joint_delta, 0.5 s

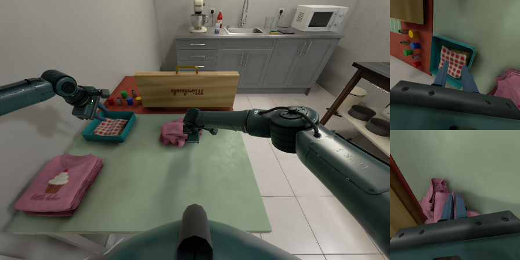R joints 79 1 -109 55 -116 55 -21, 624 5 830, 46 0 -89, -89 0 -46, 6. L joints 89 58 -96 81 80 -58 -67, 611 377 969, 47 -2 -88, -88 6 -47, 30. Torso joints 416. Base. Head 0 43. Camera 112 0 1349, 73 0 -68, 0 -100 0

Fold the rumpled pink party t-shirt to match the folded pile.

R570551511633471539571499
